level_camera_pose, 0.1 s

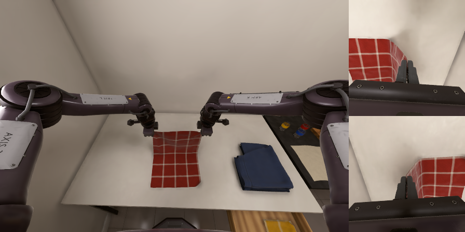R 166 597 444, 0 97 24, -1 24 -97, 2. L -132 607 446, 0 97 23, 1 -23 97, 2. Base. Head 0 46. Camera 1646, 0 72 69, 100 0 0
R541649361500597524499524403002 L467652362500597523501477597002 B500500500 E500500

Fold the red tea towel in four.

R542652364500597526499526403004 L467655364500597525501475597003 E500501
